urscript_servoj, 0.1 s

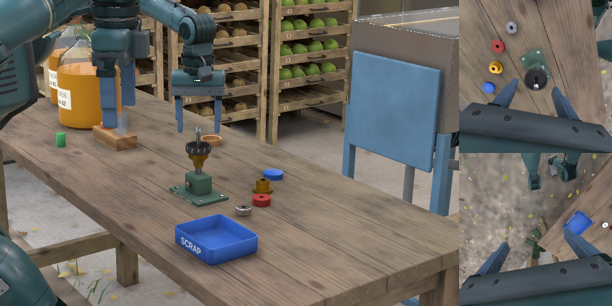R joints 114 51 -85 119 -65 102 -108, 353 -184 327, 0 0 -100, 0 100 0, 110. L joints 114 65 -121 114 95 -78 140, 408 305 157, 1 0 -100, -100 -7 -1, 68. Torso joints 321. Base. Camera 606 -1254 622, -8 95 -32, 100 9 1
servoj([1.9875, 0.8825, -1.4907, 2.0756, -1.1399, 1.7793, -1.8896]) # right
rq_move(0) # right
servoj([1.9858, 1.1331, -2.1048, 1.9941, 1.6604, -1.3566, 2.4426]) # left
rq_move(98) # left
set_torso([0.321])
set_base([0.000, 0.000, 0.0000])

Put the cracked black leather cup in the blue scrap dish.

servoj([1.9113, 1.1234, -2.1243, 1.9856, 1.6052, -1.2865, 2.4539]) # left
rq_move(96) # left
set_base([0.000, 0.000, 0.0001])
